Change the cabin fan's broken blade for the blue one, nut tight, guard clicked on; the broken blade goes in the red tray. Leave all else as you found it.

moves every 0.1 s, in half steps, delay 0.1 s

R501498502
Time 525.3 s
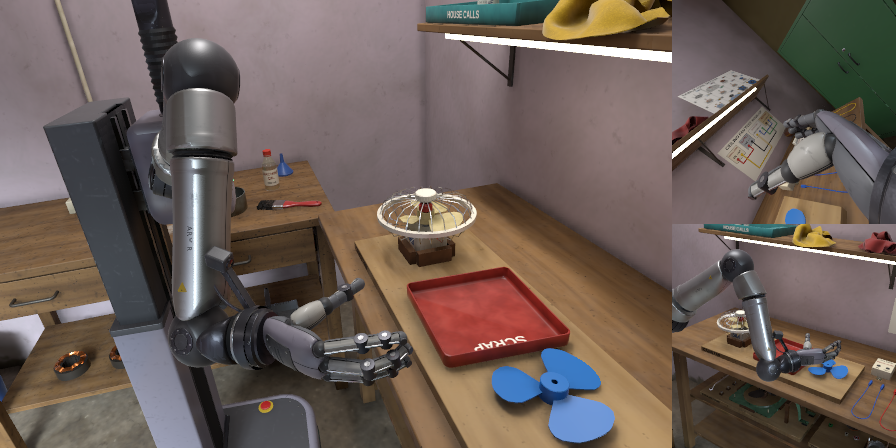C526 R506564345593483532533504406081t513490603i518589604m503590605r489590602e461511392

R501504502
R501518502e499520498
R499536502e499538498
R499550502e499552498
R501552502e500554500
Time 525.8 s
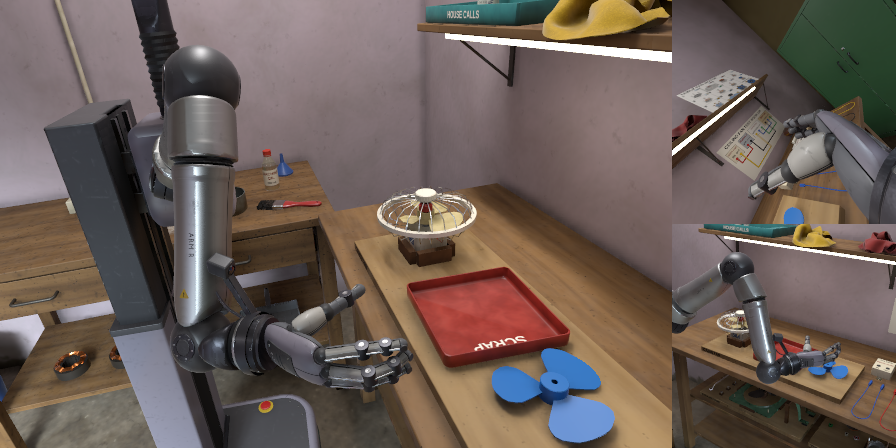C526 R506567345593483532533504406081t513490603i518589604m503590605r489590602e461514392

R501544502e501550502
R501528502e501534502
hold
hold
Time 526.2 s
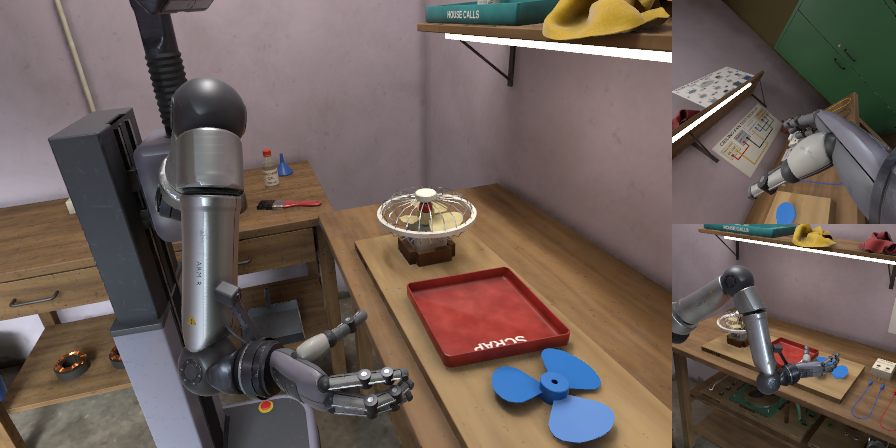C526 R506576345593483532533504406081t513490603i518589604m503590605r489590602e461522392

hold
hold
R501498504
R507496504501502498500
R518494503503502495500
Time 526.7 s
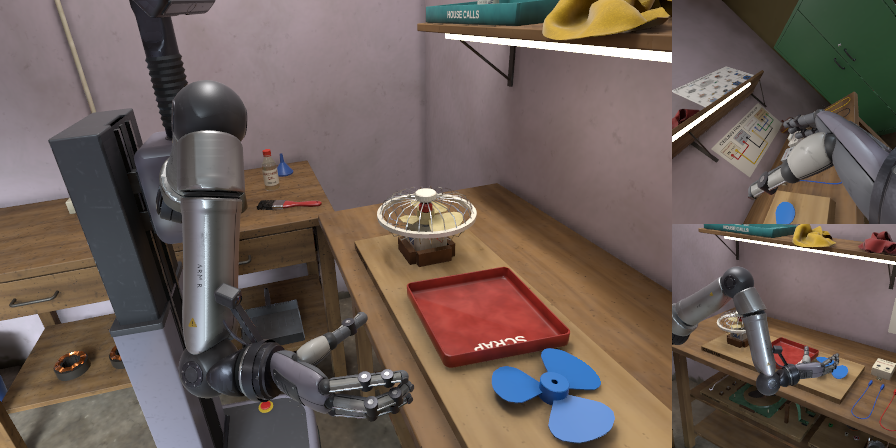C526 R506576345593483532533504406081t513490603i518589604m503590605r489590602e461523392

R533492505506504490500e507504502
R545490506508508485500e512504505
R557488511512510482500e514504506
R567488516515512479500e517504508
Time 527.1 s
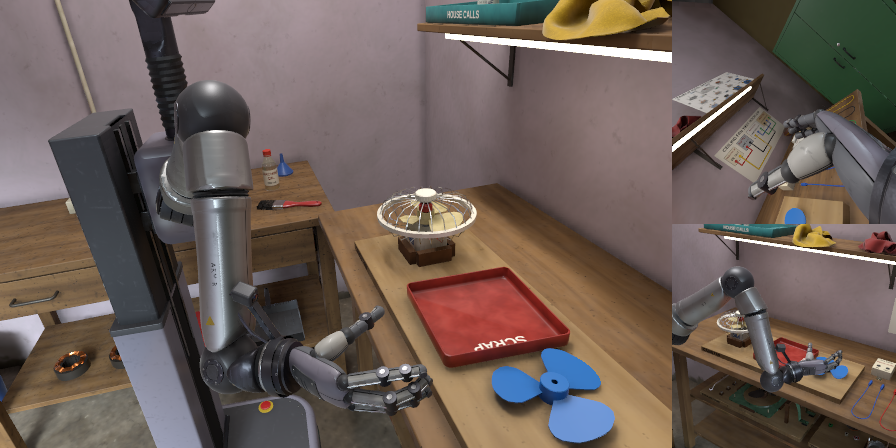C526 R512574346593476529531505405081t513490603i518589604m503590605r489590602e462523393

R574490525517514479500e517504508
R578494534515518479500e519506507
R580500546512522482500e519508507
R580508561507528490500e518510505
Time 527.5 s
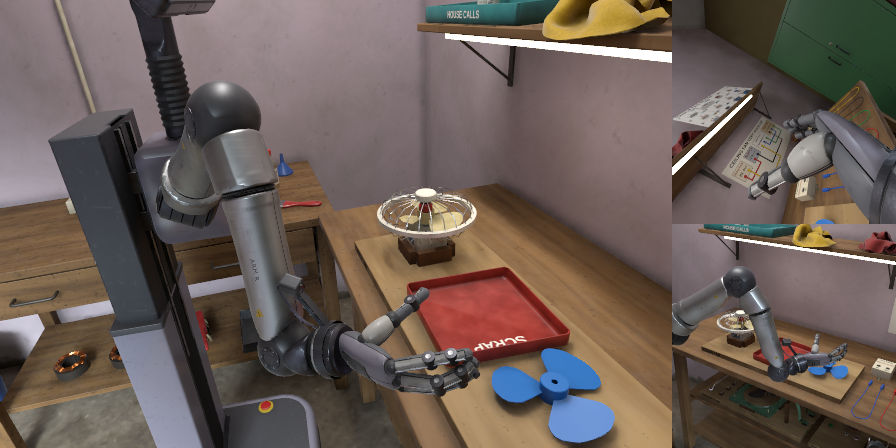C526 R525573349591462518523510403081t513490603i518589604m503590605r489590602e465523394

R577516574504532499500e518512503
R573522587499534511500e517514501
R568528599496536524500e516516499
R560530610496534537500e515516500
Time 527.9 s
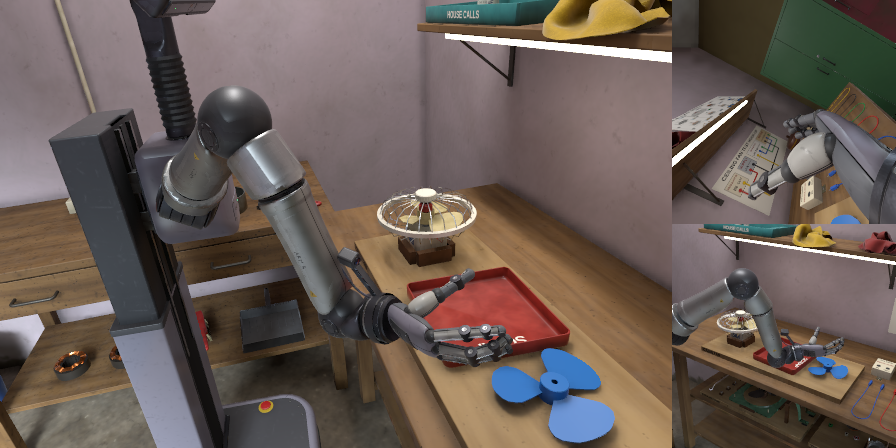C526 R538576361592462499504511401081t513490603i518589604m503590605r489590602e468525395

R552530618495532547500e512514499
R544528627496524557500e512514499
R536526633498516567500e510512497
R525520638500506573500e508510498
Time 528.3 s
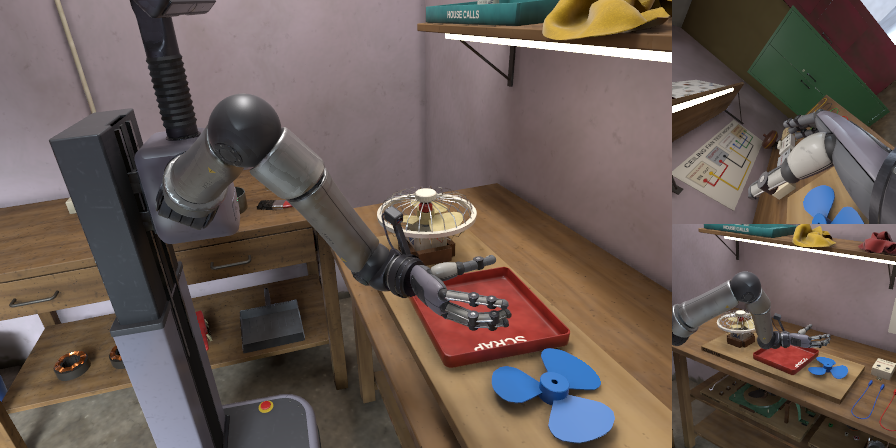C526 R547582381598488482483507402081t513490603i518589604m503590605r489590602e471528395

R514516644501496577500e505510496
R502508647501486577500e503510497
R490500646501476577500e501510496
R480492643498466573500e500508494
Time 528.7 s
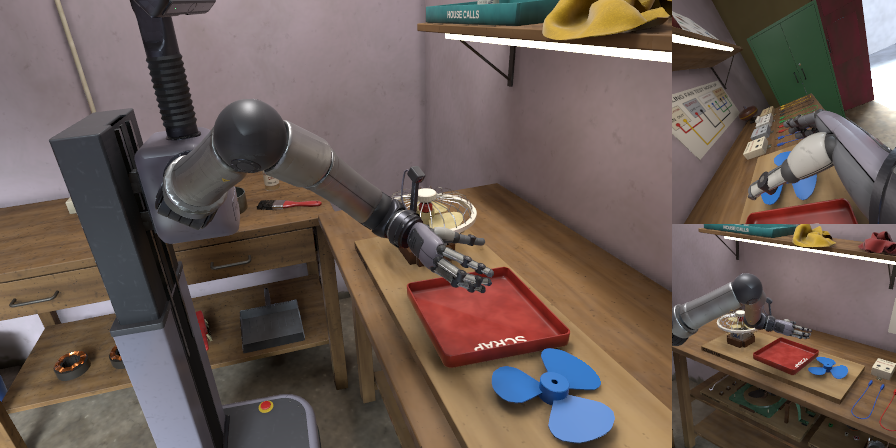C526 R550587405593532484483500401081t513490603i518589604m503590605r489590602e472530395

R470486635497460570500e498504492
R461480627497454563500e498506494
R456476616496452557500e498506494
R452474603495450549500e495506491
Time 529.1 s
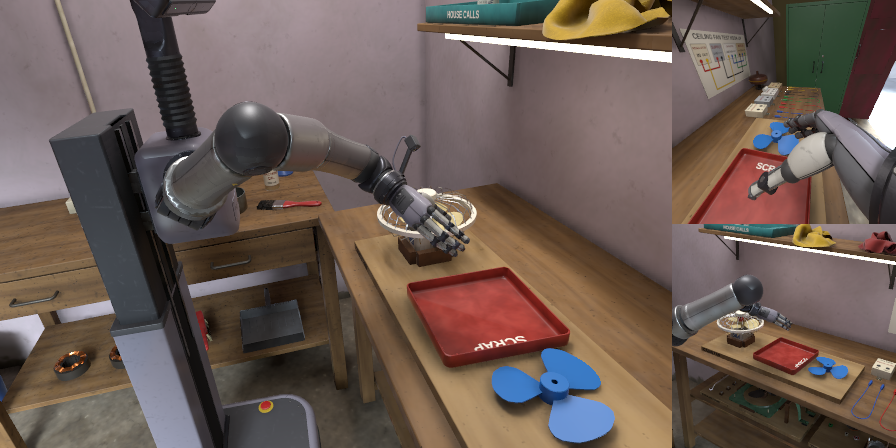C526 R544586429574567503507496400081t513490603i518589604m503590605r489590602e472531394

R452472588495452541500e496504493
R454474573495456535500e496504493
R459476560496462528500e496504495
R465480545495470520500e496504495
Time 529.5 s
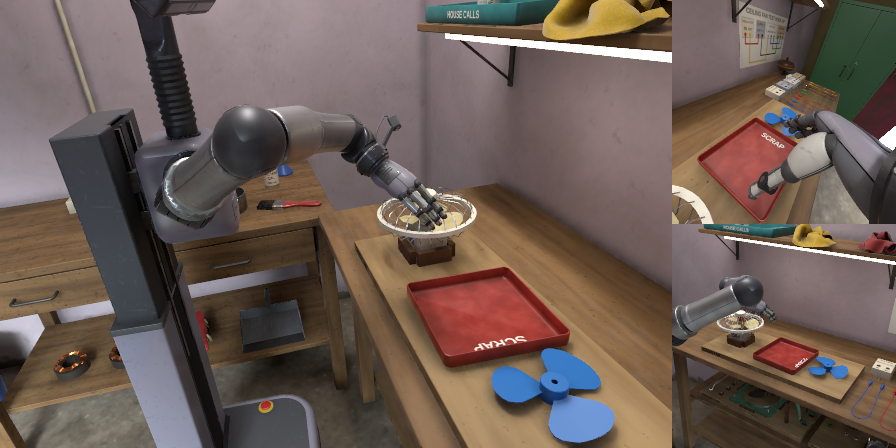C526 R535582444553583518534498406081t513490603i518589604m503590605r489590602e472531393

R474486532498478513500e497502497
R485490519498486509500e498502499
R493496510
hold
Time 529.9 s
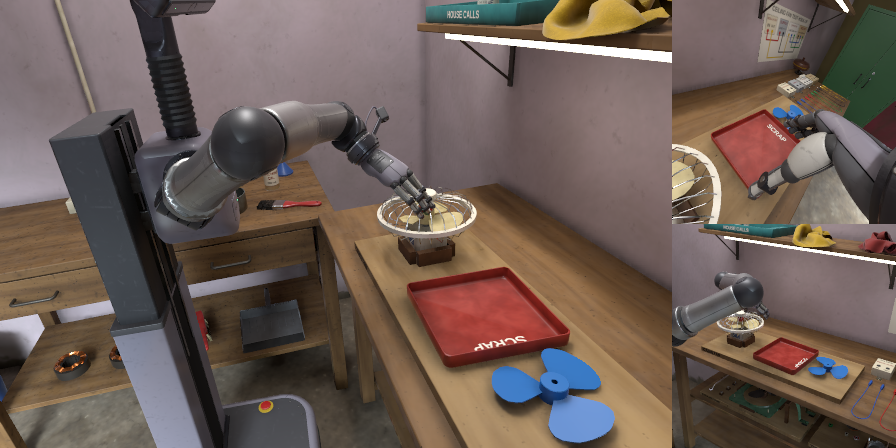C526 R531580449543587522546500411081t513490603i518589604m503590605r489590602e471532393

R499498502
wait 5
R499498502
hold
hold
B500500502
B502502512
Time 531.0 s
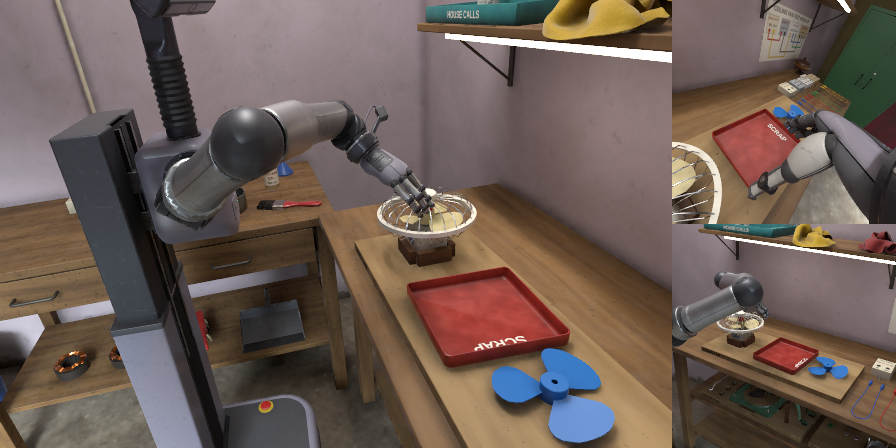C526 R531579450543588523547500412081t513490603i518589604m503590605r489590602e471532393

B506505529
R502500506 B509508546
B511509556
B511510557
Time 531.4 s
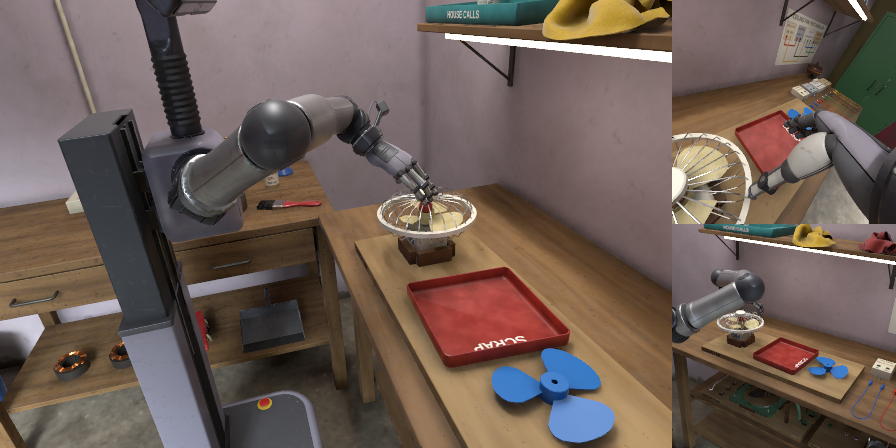C526 R535579465540588527555500417081t513490603i518589604m503590605r489590602e480531400

B510509551
B508506537
B504503519
hold
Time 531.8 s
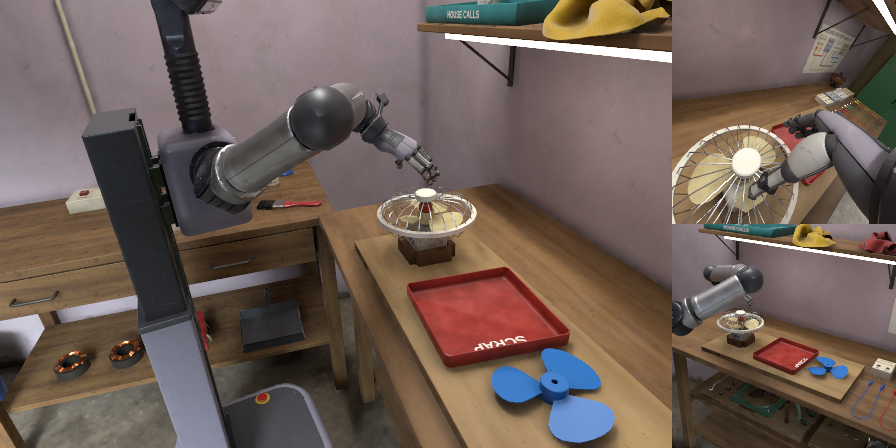C526 R539580487536588532566500425081t513490603i518589604m503590605r489590602e494531416

hold
hold
hold
R499500504
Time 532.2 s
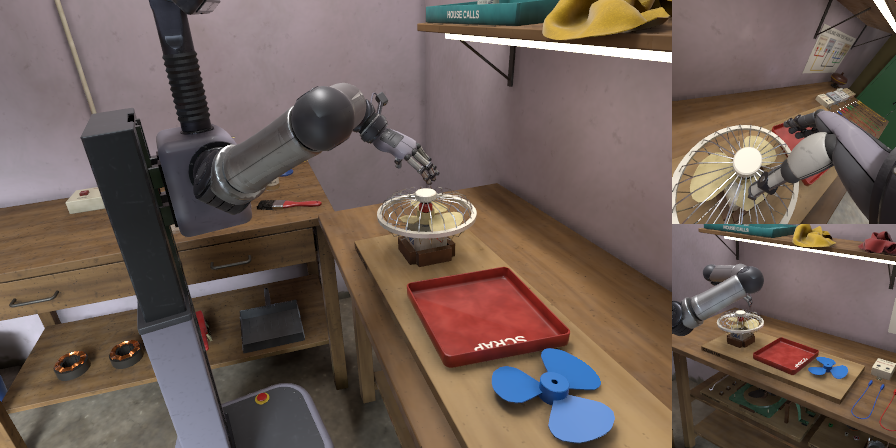C526 R539579487536588532566500425081t513490603i518589604m503590605r489590602e495532417

hold
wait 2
Ri499500500m500492500r500497501
Ri497500500m500471494r500480500
Ri496500500m501453476r501451484
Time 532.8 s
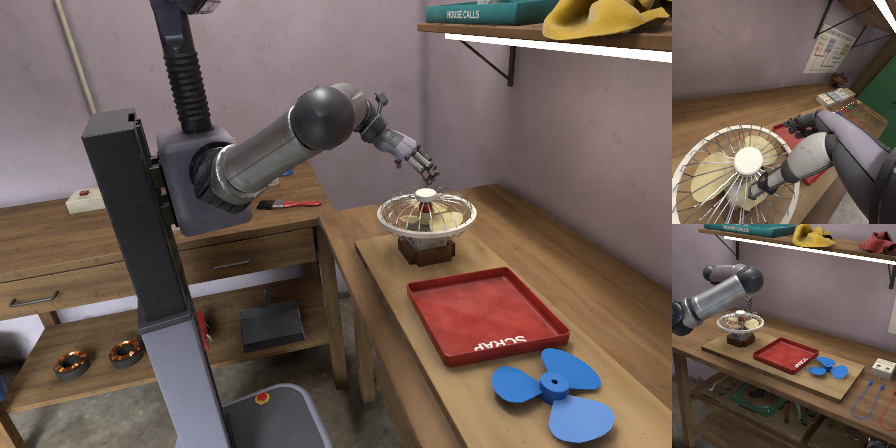C526 R539579487536588532566500425081t513490603i518589604m503588605r489590602e495531417

Ri496500500m502457464r502448462
Rm502475466r502465456
Rr501489471
Rr501499488
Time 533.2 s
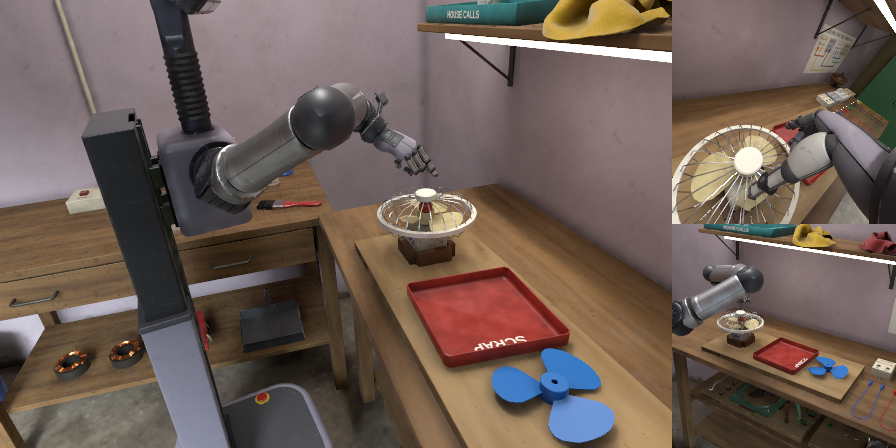C526 R539579487536588532566500425061t513490603i513588604m505538573r491534570e495531417

Rm500500495r500500495
R501504504t500505501i500494501r500500496
R505518509t500512501i500488501
R510536514t500508501i500492501
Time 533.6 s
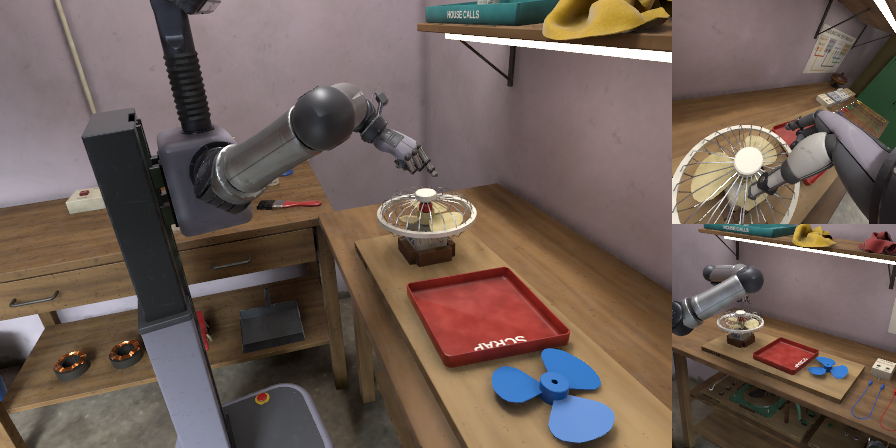C526 R539580487536588532566500425059t513490603i513586605m505537563r492533557e495531417

R516552520t500506500i500499499
R519562524t500504500i500499499
R519556522t500510501i500492501r500501499
R514546521499498498500t500501500i500499500
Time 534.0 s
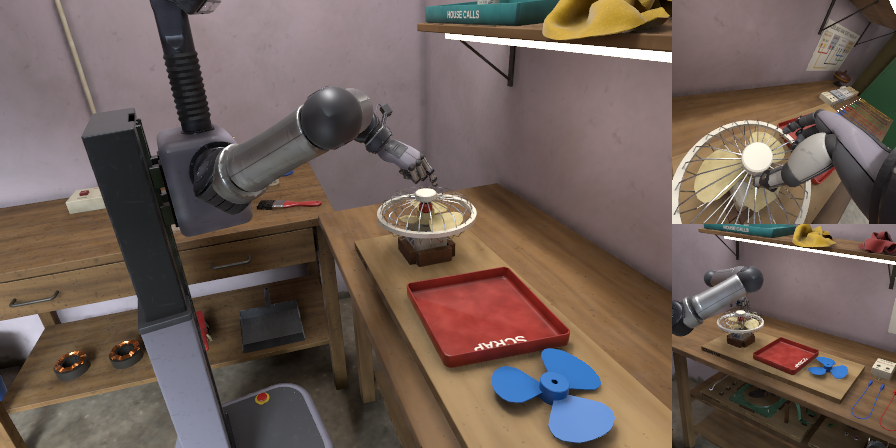C526 R541588490536588532566500425045t513500604i513579605m505537562r491533556e498533421

R511534516t500510500i500491500
R507526510t500497499i500504499
R506516507500500500500i500502499r500500501
Rt500495500
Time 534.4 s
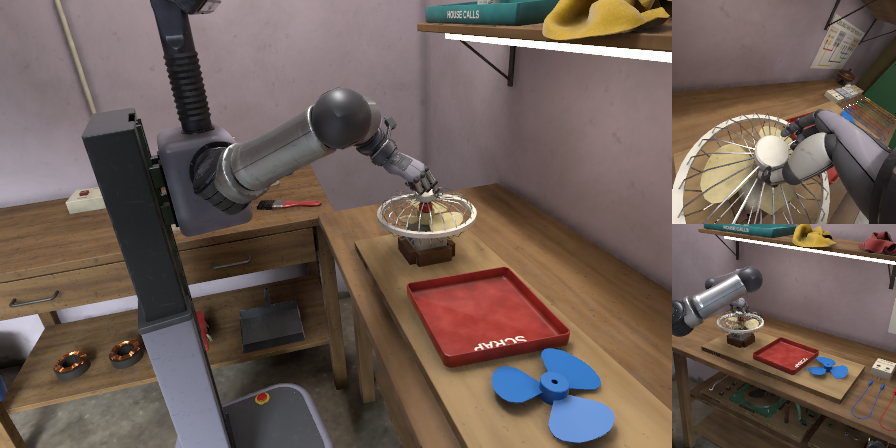C526 R544595492536588532567500426034t513507605i513571606m505537562r491534555e501534426

hold
hold
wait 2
R499500502t500504500i500493501
R497500503
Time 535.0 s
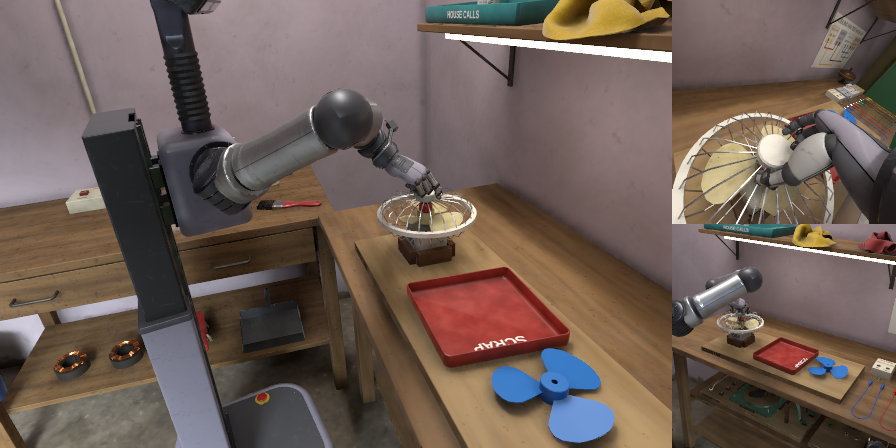C526 R544596493536588532567500426041t513502605i513576605m505537562r491534556e502534426

Ri500494500
Rt500503500i500497500
Rt500503500i500501500
Rt500503500i500501500
Rt500503500
Rt500504500i500501500
Rt500504500
Rt500504500
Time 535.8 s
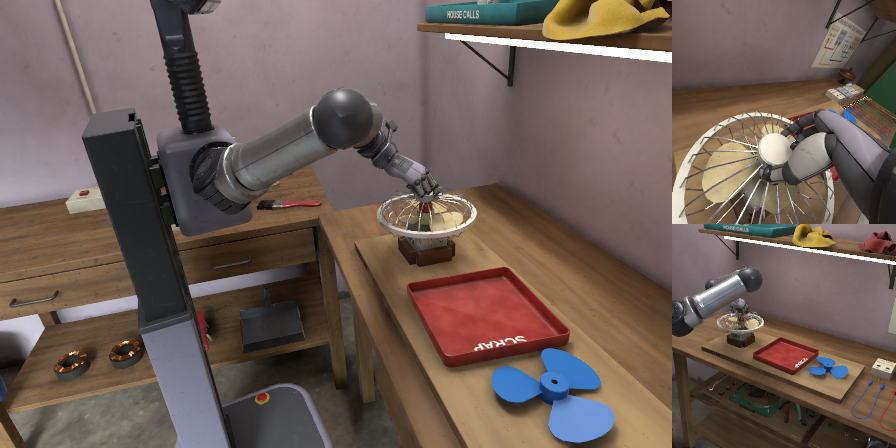C526 R544596493536588532567500426031t513510605i513571606m505537562r491534556e502534426

Rt500504500i500501500
Rt500499500
Rt501511498i501489499m500499499r500500499
Rt502528492i503471494m500500497r500500497
Rt504543482i505457484m500500497
Rt505545479i505455481m500500497
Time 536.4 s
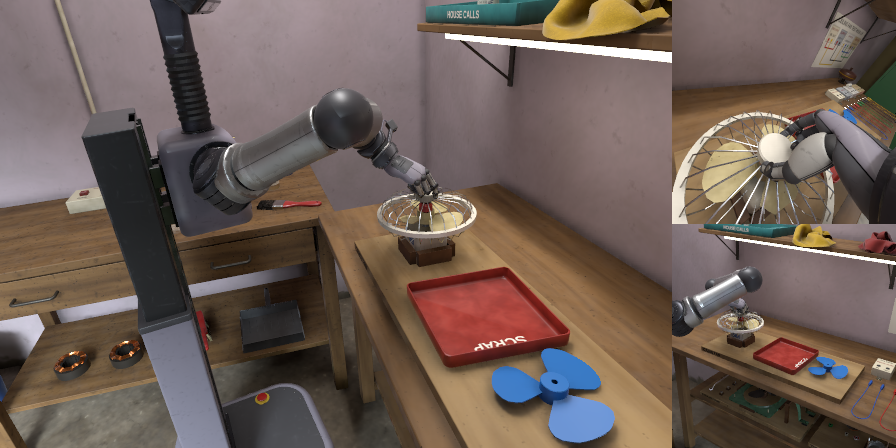C526 R544596493536588532567500426025t513514604i514568605m505537561r491534554e502534426

Rt506547477i506454478m500500497r500500498
Rt506547476r500500498
R500496500i506453477m500500497r500500498
R500492500r500500498
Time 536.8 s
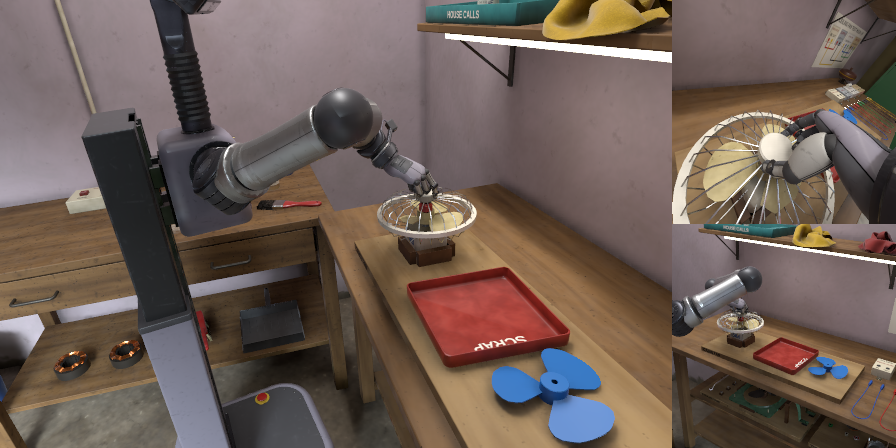C526 R544596493536588532567500426024t512516604i513569605m505537557r491534552e502534426

R500486500
R499480498m500500498r500500498
R499472498
R498466501t507544477m500500498r500501498
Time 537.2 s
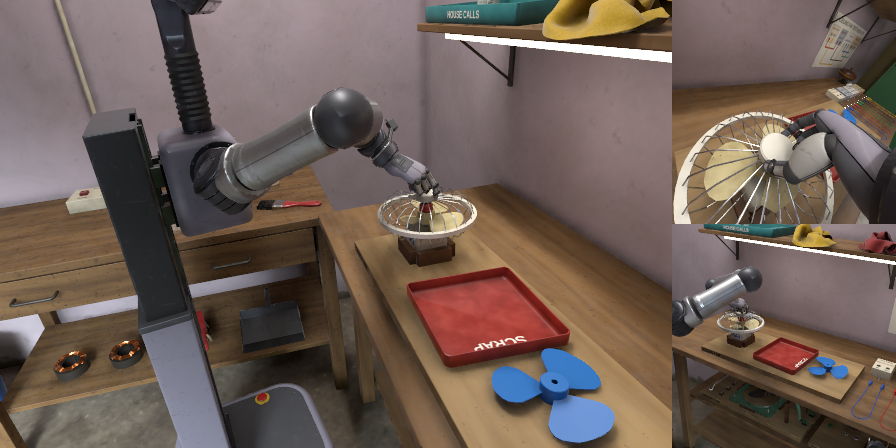C526 R544595493536588532567500426023t512517604i513570605m505537555r491534550e502534426

R496478501
R499486502
Rt506542479i507449478m500501499r500501499
hold
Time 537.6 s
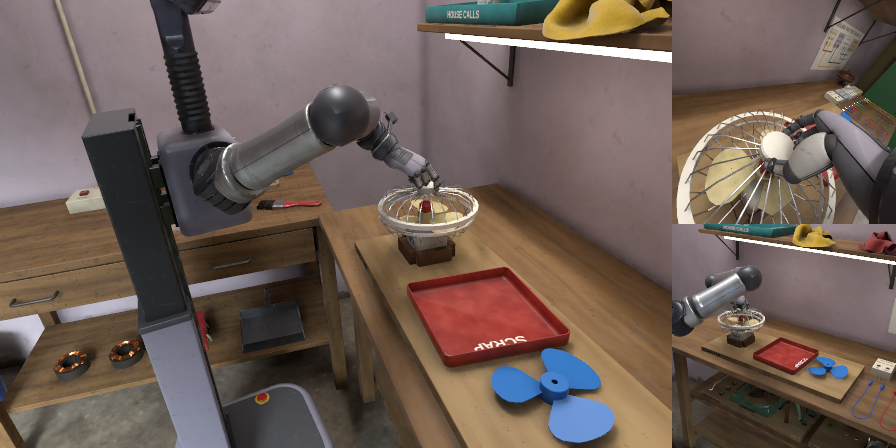C526 R544591493536588532567500425023t512519604i513571604m505537553r491535548e501533426

R496498501
hold
R497496503
R498478509500496500500
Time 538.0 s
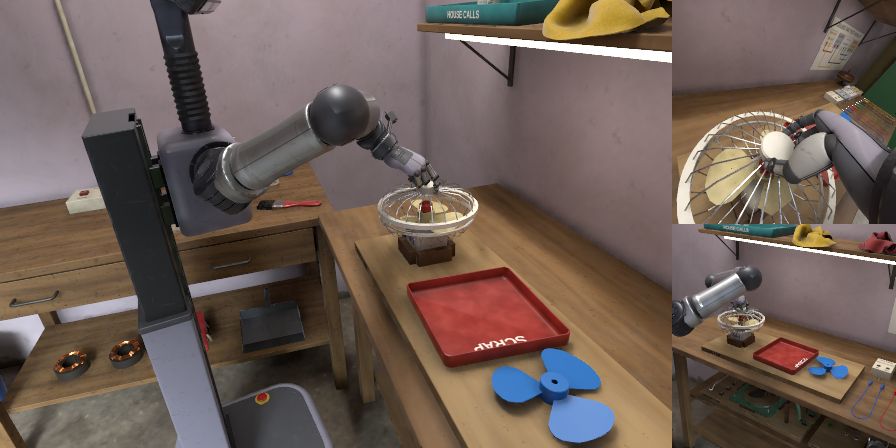C526 R544591493536588532567500425023t512519604i512572604m505538553r491536547e500533426

R500456521500494500500
R500438544500488500500
R501432570500484500500
R503446599500480500500e510476566
